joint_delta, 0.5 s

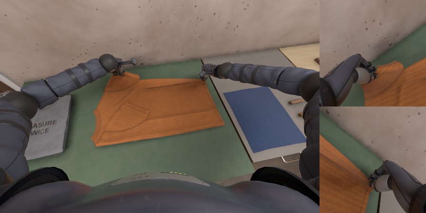R joints 75 41 -111 71 46 -22 58, 672 -265 871, 10 2 -99, 98 17 10, 0, tips 14 39 125, 21 52 126, 3 51 126, -12 47 122, -28 49 110. L joints 58 38 -75 87 28 -63 68, 651 214 932, 8 1 -100, -98 -18 -8, 0, tips 15 -41 125, 21 -55 127, 3 -50 126, -13 -47 122, -28 -49 109. Torso joints 797. Base. Head 0 60. Camera 117 0 1491, 50 0 -87, 0 -100 0

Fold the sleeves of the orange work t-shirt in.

R464553559577378469567500t506534483i498480491m502490494r500500500l500500500 L477560497665458421573500t504465482i498521491m502510494r500500500l500500500 T501 B500500500
